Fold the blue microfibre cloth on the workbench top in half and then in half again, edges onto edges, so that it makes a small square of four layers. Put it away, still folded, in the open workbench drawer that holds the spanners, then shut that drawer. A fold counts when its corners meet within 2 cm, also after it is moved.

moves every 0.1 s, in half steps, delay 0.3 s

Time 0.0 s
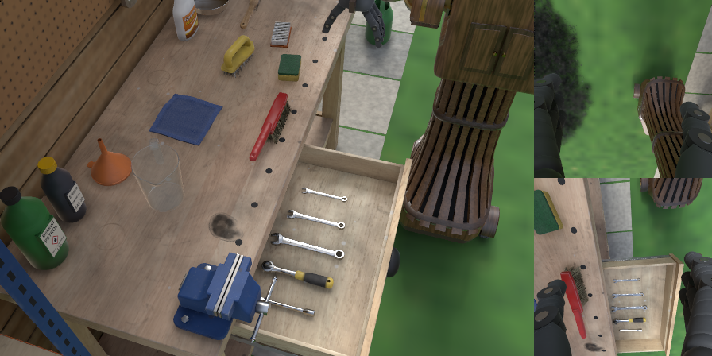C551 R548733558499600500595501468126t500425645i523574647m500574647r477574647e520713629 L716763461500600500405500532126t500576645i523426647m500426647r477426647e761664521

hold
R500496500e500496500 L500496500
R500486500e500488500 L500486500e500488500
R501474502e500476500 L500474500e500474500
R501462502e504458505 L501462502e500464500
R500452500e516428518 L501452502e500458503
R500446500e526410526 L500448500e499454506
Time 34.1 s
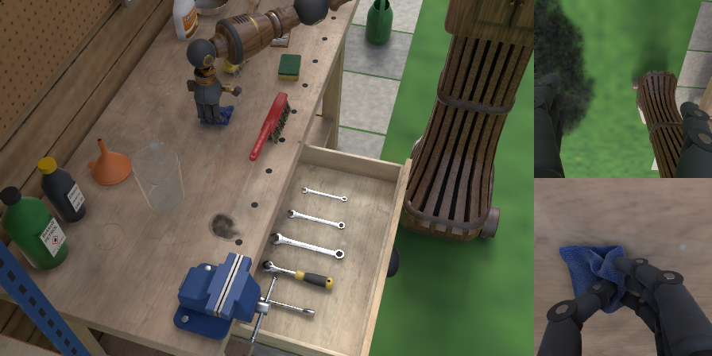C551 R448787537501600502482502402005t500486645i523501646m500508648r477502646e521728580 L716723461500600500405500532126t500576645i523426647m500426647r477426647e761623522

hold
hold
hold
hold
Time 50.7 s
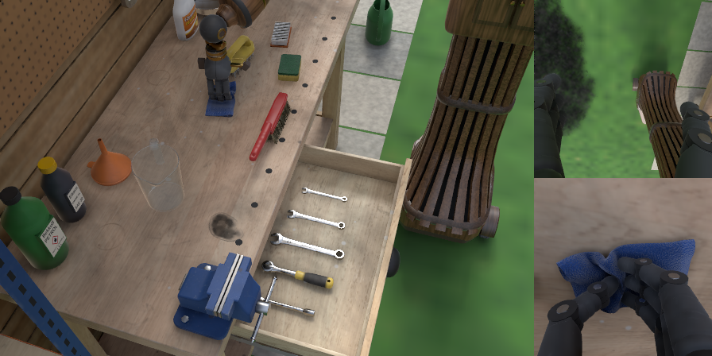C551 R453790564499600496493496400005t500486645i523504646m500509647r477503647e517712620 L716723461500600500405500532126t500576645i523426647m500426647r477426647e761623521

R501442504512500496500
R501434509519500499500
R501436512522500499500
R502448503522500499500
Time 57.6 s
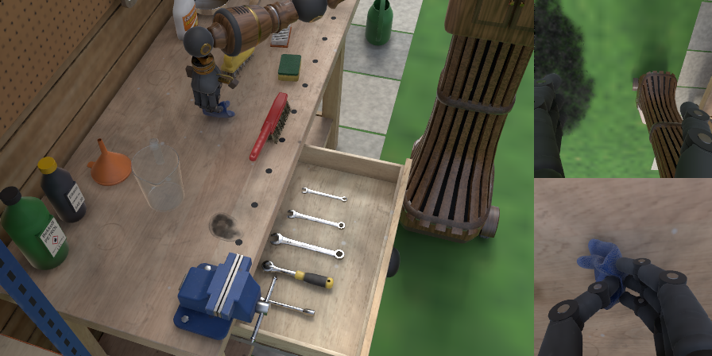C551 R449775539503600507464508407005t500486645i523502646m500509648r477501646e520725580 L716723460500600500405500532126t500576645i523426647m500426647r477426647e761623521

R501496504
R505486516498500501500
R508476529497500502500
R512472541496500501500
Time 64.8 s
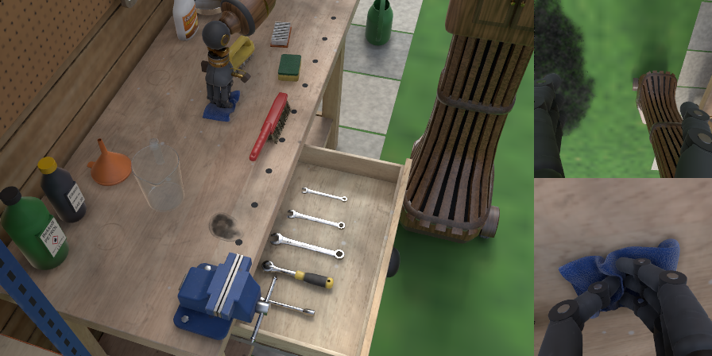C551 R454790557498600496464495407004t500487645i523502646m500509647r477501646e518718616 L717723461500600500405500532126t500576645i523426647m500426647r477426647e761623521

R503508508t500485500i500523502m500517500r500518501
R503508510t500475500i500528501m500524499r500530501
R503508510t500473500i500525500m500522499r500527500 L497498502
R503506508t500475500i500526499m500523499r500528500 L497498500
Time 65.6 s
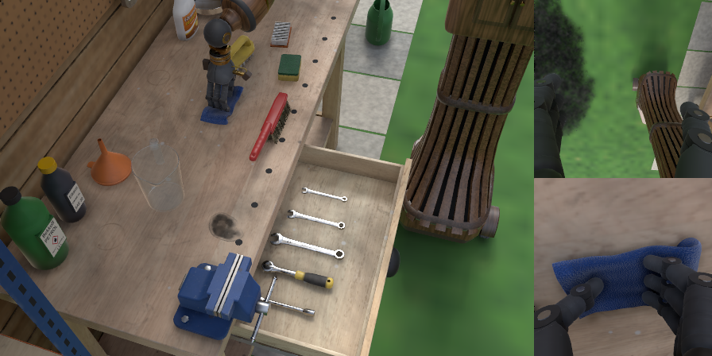C551 R455790559498600496464495407045t500469644i523531646m500531646r477529646e518714619 L716723461500600500405500532126t500576645i523426647m500426647r477426647e760623521

R503504510t500503501i500496501m500498501r500497501
R500502510t500519498i500487501m500488501r500486501
R499496508t500531493i500480499m500481499r500479500
R499488506t500532491i500481499m500481499r500480499
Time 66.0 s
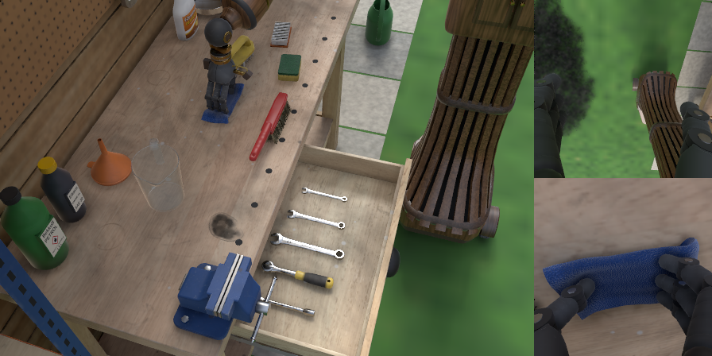C551 R456790560498600495464495407068t500459643i523547645m500544645r477547644e517711620 L716723461500600500405500532126t500576645i523426647m500426647r477426647e761623521

R498478504t500521494i500485498m500485498r500484498
R497472500t500508500i500491500m500491500r500490500e486406478
R500480497t500498504r500495501e488424474
R502492496t500493506i500500502m500499502r500499502e495472486
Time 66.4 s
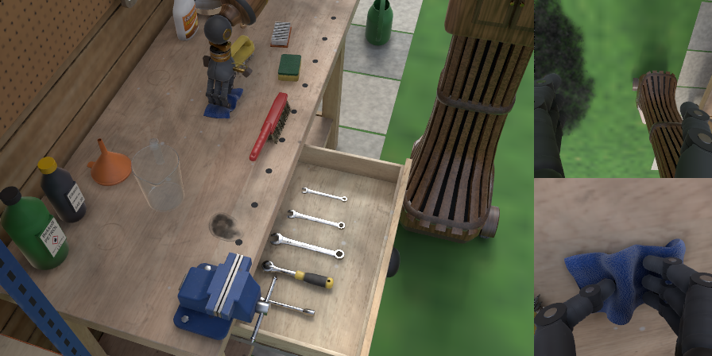C551 R456788561498600496464495407023t500486638i523528645m500527645r477527645e516705620 L716723461500600500405500532126t500576645i523426647m500426647r477426647e760623521

Ri500500501r500500501e500498500 L501500502
R498498504t500495503r500500501 L500498503
R500500503e503516510 L497498500
R500502500t500497501e503518510
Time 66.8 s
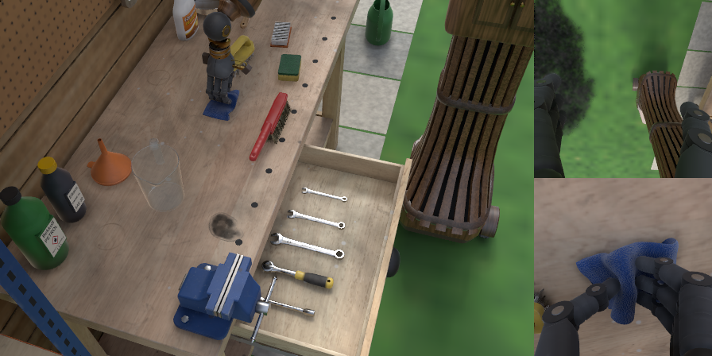C551 R456785560498600496464496407016t500488640i523522645m500521645r477521645e514692616 L716723461500600500405500532126t500576645i523426647m500426647r477426647e761623522

Rt500491502i500501501m500502501r500503501
Rt500483502i500509501m500510501r500511501
Rt500479501i500515500m500515500r500516500
Ri500513500
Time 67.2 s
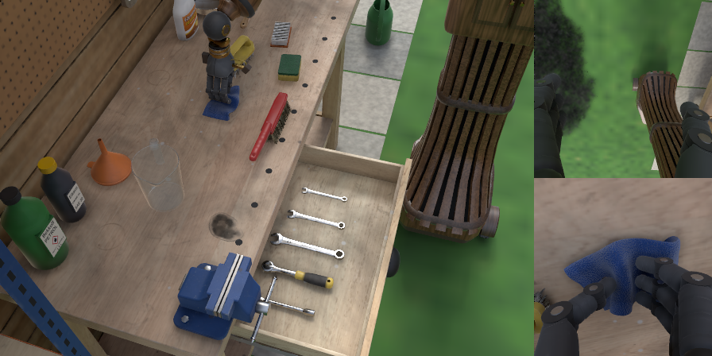C551 R456786560498600496464495407021t500483643i523523646m500521646r477521646e514694618 L716723461500600500405500532126t500576645i523426647m500426647r477426647e760623522

Rt500490500
Rm500504500
R500498500e498488494
R499494506502500499500e502516506
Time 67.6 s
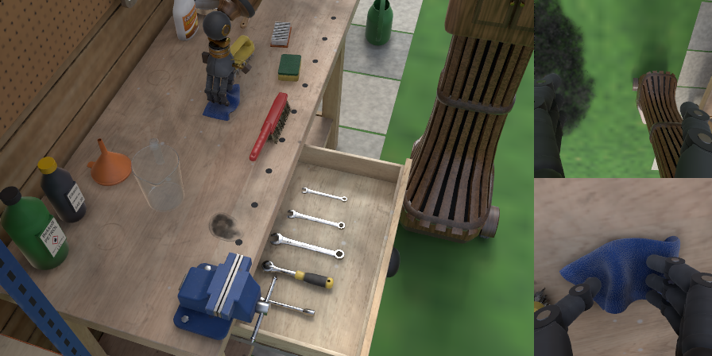C551 R456785561498600496464495407053t500464645i523535646m500535646r477535647e514694617 L716723461500600500405500532126t500576645i523426647m500426647r477426647e760623521

R499494506503500498500e510560520 L502498503
R504498495503500498500e511588512
R501496487508498497500e513592491
R499492486512498496500
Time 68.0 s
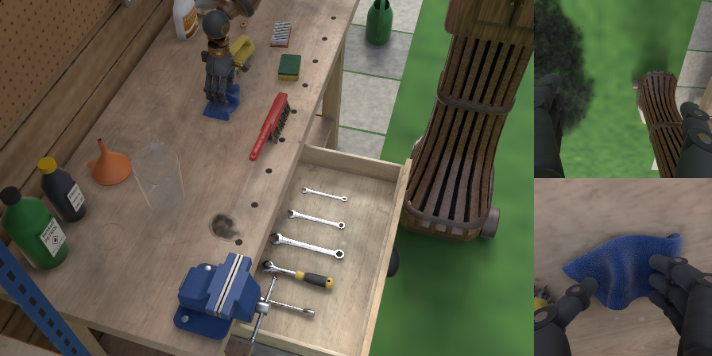C551 R455785562499600497464496407058t500462645i523537646m500537647r477537646e515695618 L716723461500600500405500532126t500576645i523426647m500426647r477426647e761623521

R502490489515500497500 L502502499
R503486493516500495500
R500486497515500494500
R500488497514500495500
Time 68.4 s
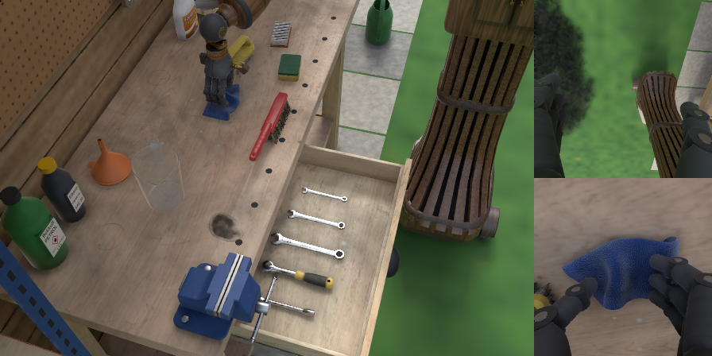C551 R455783560501600503464503407058t500462645i523537646m500537647r477537646e517713617 L716723461500600500405500532126t500576645i523426647m500426647r477426647e761623521

R498490497514500495500 L497500500
R496490495514500495500
R494494485515498497500
R491500474515498497500
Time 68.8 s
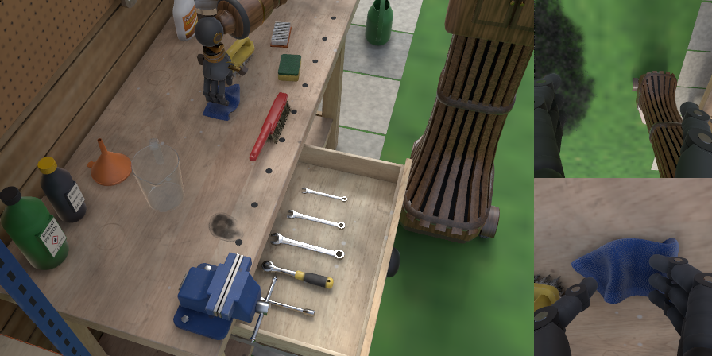C551 R455780559505599514464515408058t500462645i523537646m500537647r477537646e518723607 L716723461500600500405500532126t500576645i523426647m500426647r477426647e761623521

R491504467512500496500
R491506470510500497500
R493502480507500500500
R495500494 L500498500
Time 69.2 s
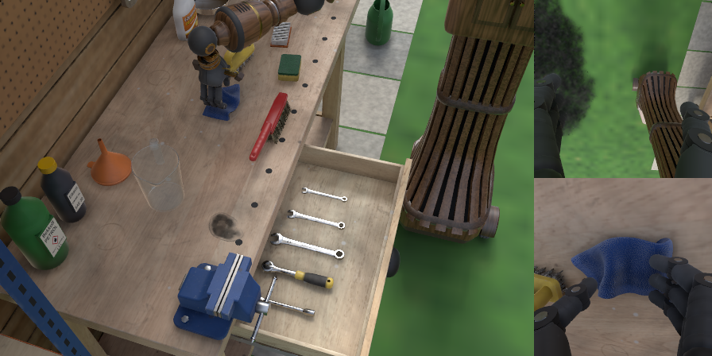C551 R454780555509597524465525410058t500462645i523537646m500537647r477537646e519727592 L716723460500600500405500532126t500576645i523426647m500426647r477426647e760623521

L500500500
R498500504500500500500 L498500501
hold
hold
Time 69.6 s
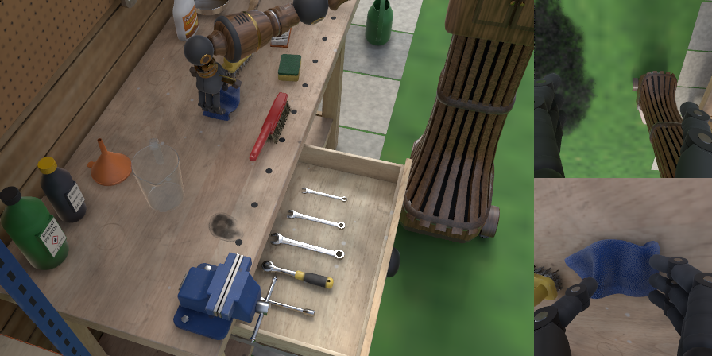C551 R452781552511596527465529411058t500462645i523537646m500537647r477537646e521726579 L716723461500600500405500532126t500576645i523426647m500426647r477426647e760623522

R505504511
R509508523
R512510533
R512512531 L502496506
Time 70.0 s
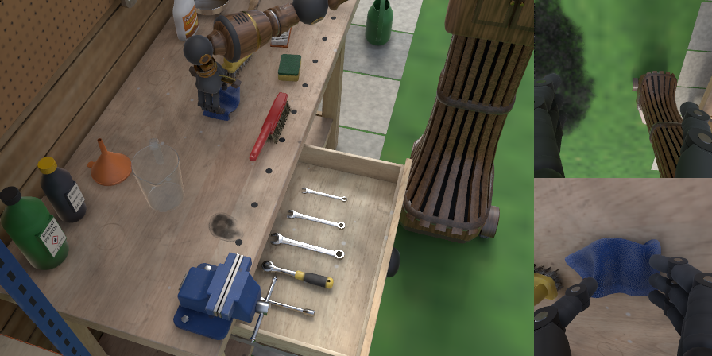C551 R452781552511596527465529411058t500462645i523537646m500537647r477537646e521726579 L716723460500600500405500532126t500576645i523426647m500426647r477426647e760623521

R510518520
R505522506
R502522503 L502502496
R506520508
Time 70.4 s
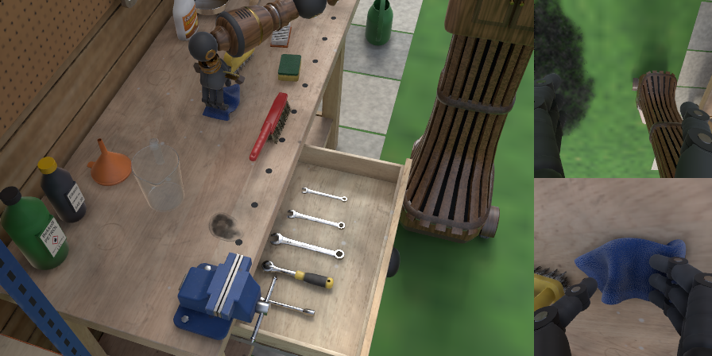C551 R455783559510596527465529411058t500462645i523537646m500537647r477537646e520729589 L716722461500600500405500532126t500576645i523426647m500426647r477426647e760623521

R507512520
R508508529
R508510531r500501501 L497498502
R508508524
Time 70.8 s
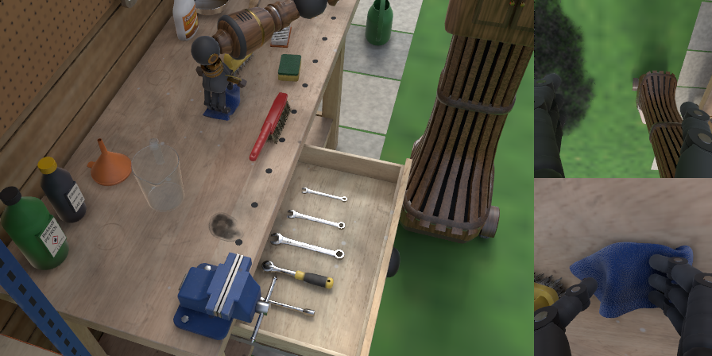C551 R455787559510596527465529411057t500462645i523537646m500537646r477537646e521730591 L716723460500600500405500532126t500576645i523426647m500426647r477426647e761623521

R504508502502498499500
R499508481500496497500i500500501
R495508462499492498500
R491508450497490500500i500502501m500503501
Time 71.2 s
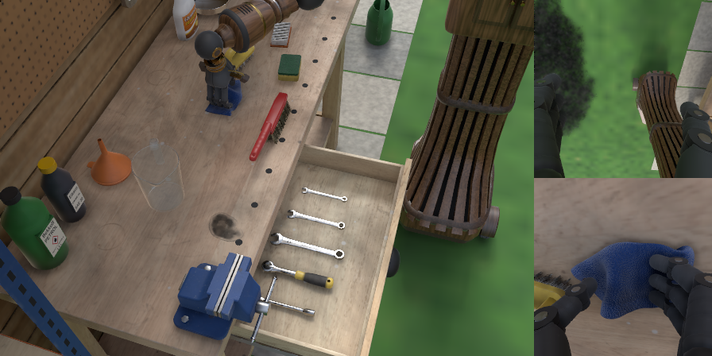C551 R457787564509596527465528411058t500462645i523537646m500537646r477537646e520729599 L716723461500600500405500532126t500576645i523426647m500426647r477426647e761623521

R490508445497490500500m500504501r500504501
R491508443498488501500i500504500m500505501r500505501
R492508441497488502500
R495508445496490501500m500506501r500506501
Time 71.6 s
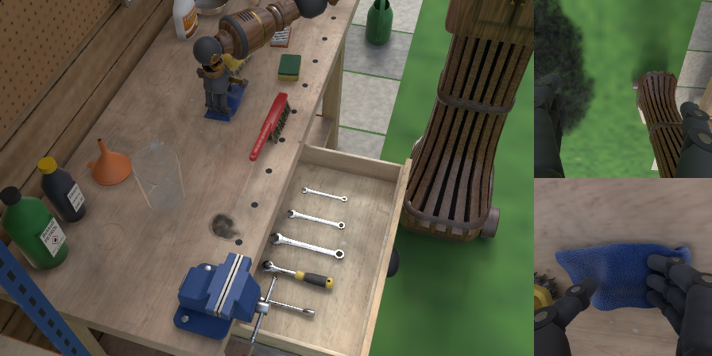C551 R455787556508596525470526408055t500462645i523535647m500534646r477534646e521731592 L716723461500600500405500532126t500576645i523426647m500426647r477426647e761623521

R497508455496490501500i500504500
R497508465497492500500m500507501r500507500
R498508477 L496498498
R497508490500498500500r500506500 L495500496
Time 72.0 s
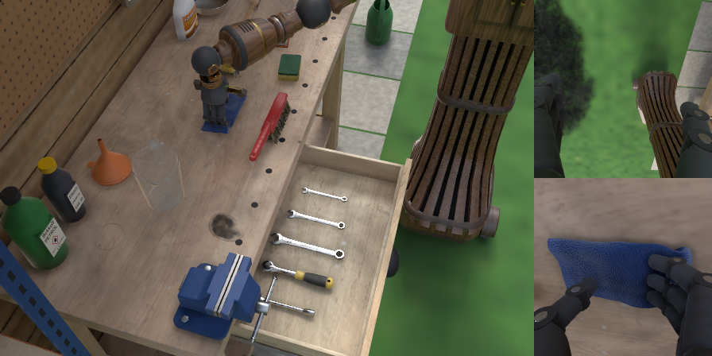C551 R454787545505597522477523405056t500462645i523536647m500535646r477535647e523730579 L717723461500600500405500532126t500576645i523426647m500426647r477426647e761623522

hold
Ri500502501
R500506500t500504500i500497501m500498501r500498501
R500496500t500505500i500495500m500496500r500496500
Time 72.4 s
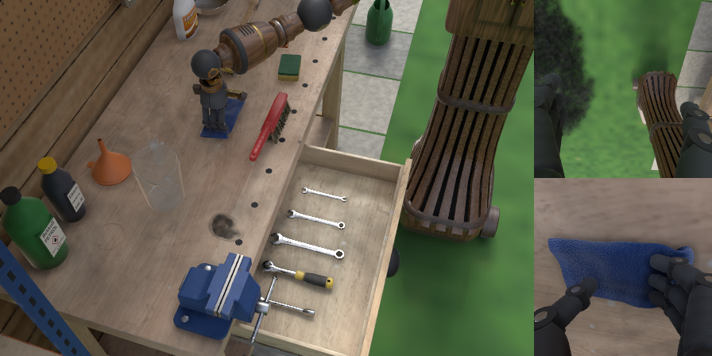C551 R453788541504598521479521404058t500462645i523538646m500537647r477537646e523729574 L716723461500600500405500532126t500576645i523426647m500426647r477426647e760623521

R500488500t500505500m500495500r500495500
R501490504497502500500t500505500i500494500m500495500r500495500
R502492506491504501500t500504500i500495500m500495500r500495500
R503496508488504504500t500501500i500499500m500499500r500499500
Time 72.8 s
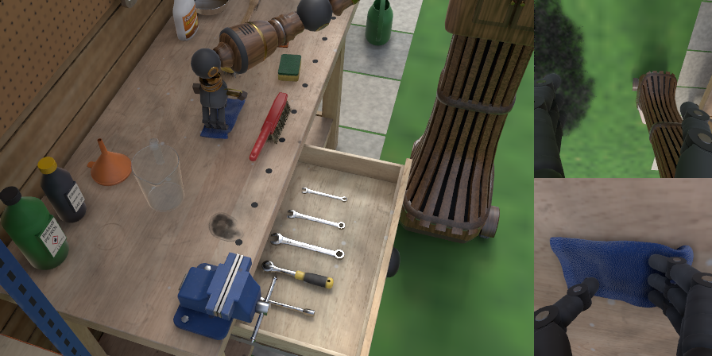C551 R453787541504598521480521404053t500464645i523535647m500535647r477536647e523729575 L716723461500600500405500532126t500576645i523426647m500426647r477426647e760623521

R505498506487502502500t500509498i500496499m500495499r500496499
R505500506487502502500t500501500i500498500m500498500r500498500
R502502506487504502500t500507498i500496499m500496499r500496499
R502502506488504501500t500498500i500499500m500500501r500499500
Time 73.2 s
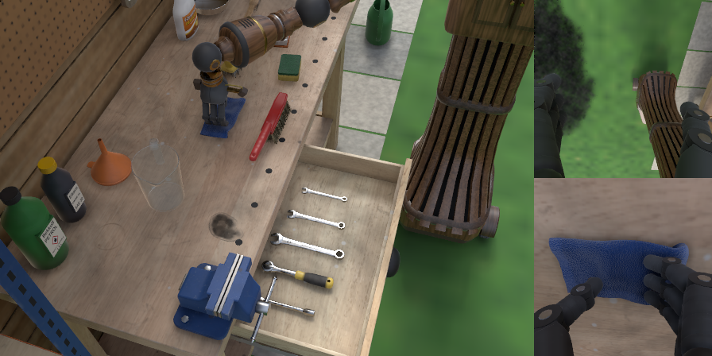C551 R453786542503599514477515404046t500468645i523531647m500531647r477532647e522730581 L716723461500600500405500532126t500576645i523426647m500426647r477426647e761623521

R502500506490502503500m500501500
R505506506488502504500t500497501i500501500m500501500
R504512505487502502500
R502520503490502500500
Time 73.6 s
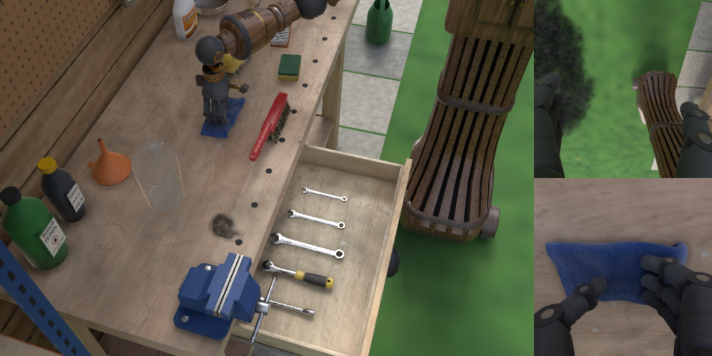C551 R454786543501600505475506403039t500472644i523528646m500529647r477529646e521731591 L716723461500600500405500532126t500576645i523426647m500426647r477426647e761623521

R501524502493500500500
R501518502496500501500
hold
Rr500501501
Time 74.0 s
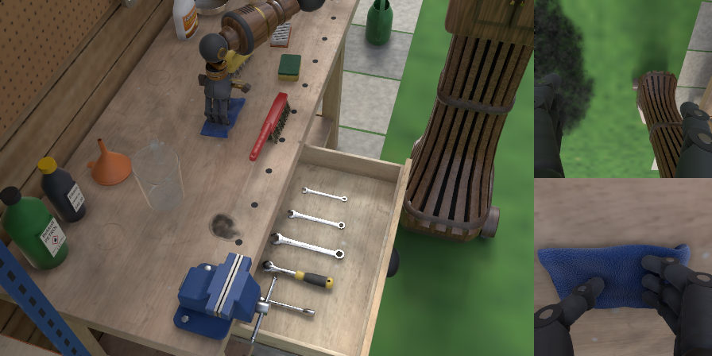C551 R455789543499600497474497403042t500469645i523529646m500529646r477529646e521730599 L716723461500600500405500532126t500576645i523426647m500426647r477426647e761623521

hold
Rt500504500i500497500m500496500r500497500
R500508500i500496500r500496500
Rt500505500m500496500
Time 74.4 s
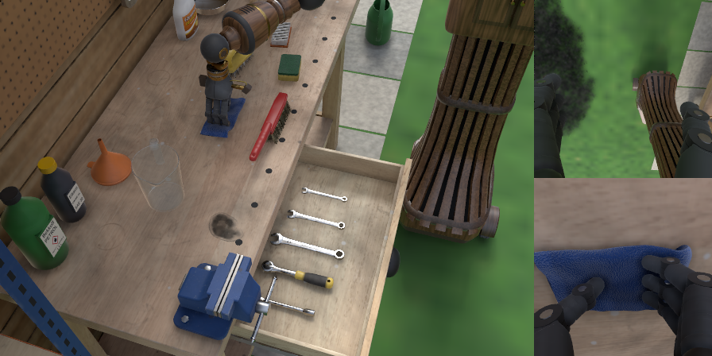C551 R455790543499600496474496403042t500469645i523529646m500529646r477529646e521730601 L716723461500600500405500532126t500576645i523426647m500426647r477426647e761623521

Rt500505500i500496500m500496500r500496500
Ri500496500m500496500r500496500
Rt500504500m500496500
Rt500504500i500496500m500496500r500496500
Rt500504500i500496500m500496500
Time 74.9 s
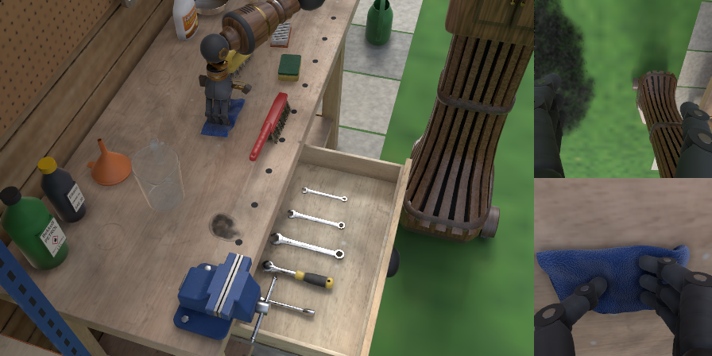C551 R455790543499600496474496403035t500473645i523525646m500526646r477527646e521730601 L716723461500600500405500532126t500576645i523426647m500426647r477426647e761623521

Rt500504500m500496500r500496500
Rt500504500i500496500m500496500
R500508503t500504500i500496500m500495500r500496500
Rt500504500i500496500
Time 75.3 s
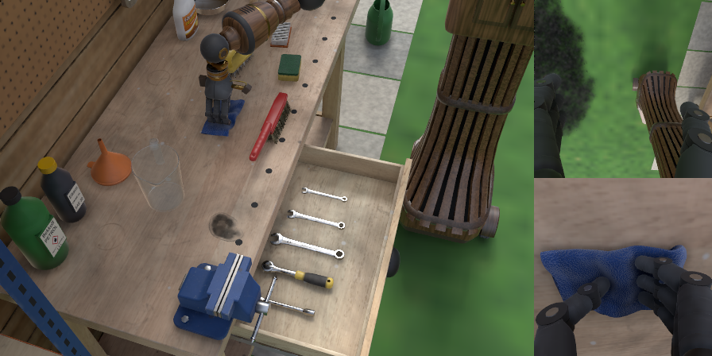C551 R455790543499600496475496403029t500476645i523521646m500523646r477524646e521730601 L716723461500600500405500532126t500576645i523426647m500426647r477426647e761623521

Rt500504500i500496500m500495500r500497501
Rt500504500i500496500m500495500r500497501
Rt500504500i500496500m500495500r500496500
Rt500504500i500496500m500495500r500495500
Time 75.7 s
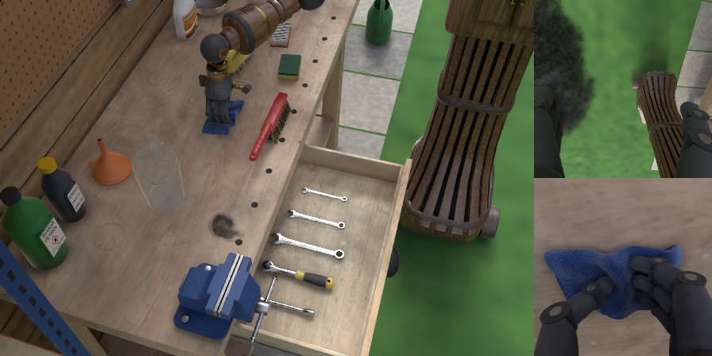C551 R455790543499600496475495403022t500480645i523518646m500519646r477521646e521730601 L716723461500600500405500532126t500576645i523426647m500426647r477426647e761623521

Rt500504500i500496500m500495500
Rt500504500i500495500m500495500r500496500
Rt500504500i500495500m500495500r500496500
Rt500505500i500495500m500495500r500496500
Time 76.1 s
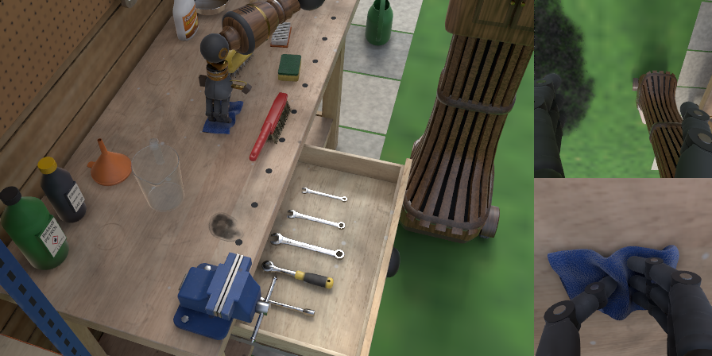C551 R455790543499600496475495403013t500484645i523513646m500515647r477517646e521730601 L716723461500600500405500532126t500576645i523426647m500426647r477426647e761623521

Rt500505500i500495500m500494500r500496501
Rt500505500i500495500m500494500r500496501
Rt500501499i500494499m500498499r500495500
Ri500494500r500494500
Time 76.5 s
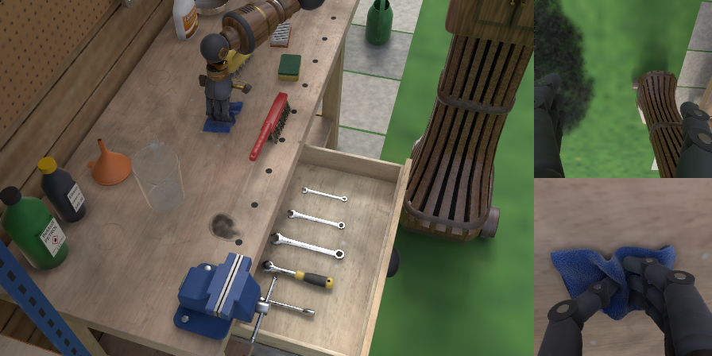C551 R455789543499600496475495403008t500486645i523509647m500512647r477513646e521730601 L716723461500600500405500532126t500576645i523426647m500426647r477426647e761623521

Rt500501499i500494500r500494500
Rr500494499
Rt500503499i500498498m500498499r500498499
Rt500507498i500496498m500496499r500497499
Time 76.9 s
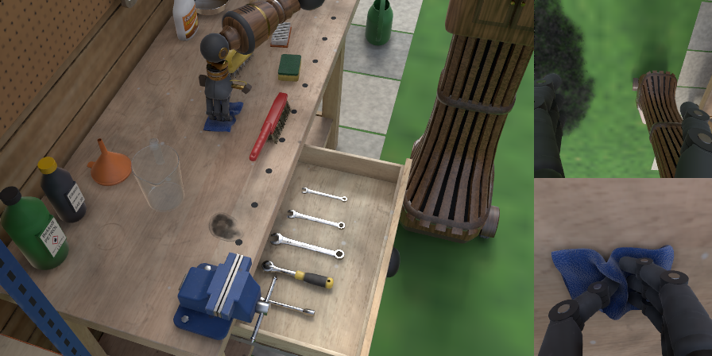C551 R454789543499600496475495403007t500486645i523505647m500511647r477510647e521730601 L716723461500600500405500532126t500576645i523426647m500426647r477426647e761623521

Rt500509496i500495497m500495498r500497498
R500500503t500508497
R500482503506500498500t500508497i500496498r500497499
R501464504508500497500
R503454510506500498500
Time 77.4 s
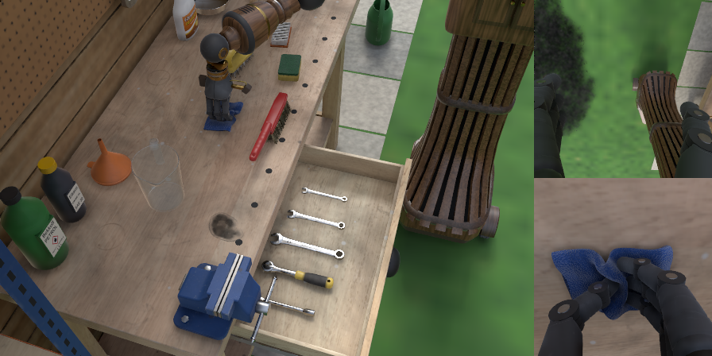C551 R455789543499600496475495403006t500487645i523503647m500511647r477508646e521730601 L716723461500600500405500532126t500576645i523426647m500426647r477426647e761623521

R506450523507500500500
R510454535509500499500
R509460540508500497500
R507464537508500497500
